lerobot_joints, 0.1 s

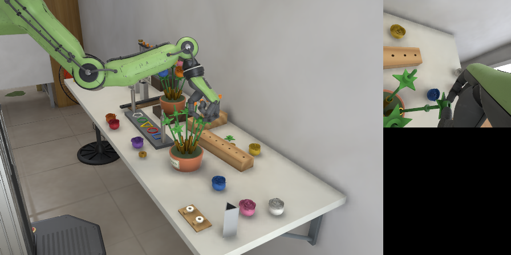R joints 33 28 74 -93 20, 550 -450 1041, -35 -8 -93, 75 -63 -22, 3, tips 18 34 105, 18 59 108, 7 45 62, -10 43 56. Torso joints 881. Base. Camera 159 -1306 1492, 35 82 -45, 92 -38 2
{"j1.pos": 32.8, "j2.pos": 28.0, "j3.pos": 73.8, "j4.pos": -93.0, "j5.pos": 20.2, "grip.pos": 3, "thumb_x.pos": 18.0, "thumb_y.pos": 33.8, "thumb_z.pos": 105.5, "index_x.pos": 18.2, "index_y.pos": 59.1, "index_z.pos": 107.8, "middle_x.pos": 6.7, "middle_y.pos": 45.0, "middle_z.pos": 62.4, "ring_x.pos": -10.1, "ring_y.pos": 42.7, "ring_z.pos": 56.0, "t1.pos": 881.2, "forward.pos": 0.0, "left.pos": 0.0, "turn_left.pos": 0.0}

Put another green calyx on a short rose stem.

{"j1.pos": 32.3, "j2.pos": 27.7, "j3.pos": 73.7, "j4.pos": -92.3, "j5.pos": 20.1, "grip.pos": 0, "thumb_x.pos": 18.6, "thumb_y.pos": 37.4, "thumb_z.pos": 103.9, "index_x.pos": 19.4, "index_y.pos": 53.0, "index_z.pos": 104.6, "middle_x.pos": 6.7, "middle_y.pos": 45.0, "middle_z.pos": 62.3, "ring_x.pos": -10.0, "ring_y.pos": 42.3, "ring_z.pos": 56.0, "t1.pos": 881.2, "forward.pos": 0.0, "left.pos": 0.0, "turn_left.pos": 0.0}
